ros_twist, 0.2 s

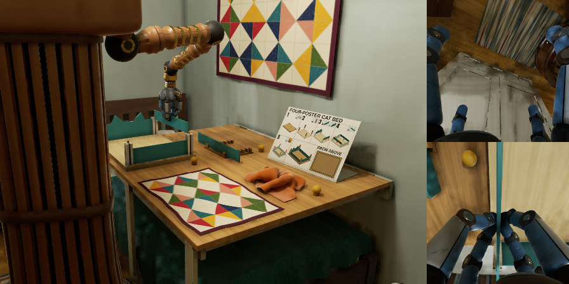R 645 -471 173, 5 2 -100, 40 91 4, 5, tips 0 -12 178, 13 1 178, 2 13 178, -11 -1 177. L 664 327 40, 0 0 -100, 0 -100 0, 195, tips 0 110 179, 110 0 179, 0 -110 179, -110 0 179. Base. Camera -1393 -290 645, 94 -20 -29, -20 -98 2

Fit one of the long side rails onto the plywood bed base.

right_twist: {linear: {x: 0.001, y: -0.005, z: -0.019}, angular: {x: 0.00, y: 0.00, z: 0.00}}
right_gripper: {position: 0.000}
right_thumb: {thumb_x: 0.000, thumb_y: 0.000, thumb_z: 0.000}
right_index: {index_x: 0.000, index_y: 0.000, index_z: 0.000}
right_middle: {middle_x: 0.000, middle_y: 0.000, middle_z: 0.000}
right_ring: {ring_x: 0.000, ring_y: 0.000, ring_z: 0.000}
left_twist: {linear: {x: 0.000, y: 0.000, z: 0.000}, angular: {x: 0.00, y: 0.00, z: 0.00}}
left_gripper: {position: 0.195}
left_thumb: {thumb_x: 0.000, thumb_y: 0.000, thumb_z: 0.000}
left_index: {index_x: 0.000, index_y: 0.000, index_z: 0.000}
left_middle: {middle_x: 0.000, middle_y: 0.000, middle_z: 0.000}
left_ring: {ring_x: 0.000, ring_y: 0.000, ring_z: 0.000}
cmd_vel: {linear: {x: 0.000, y: 0.000}, angular: {z: 0.00}}
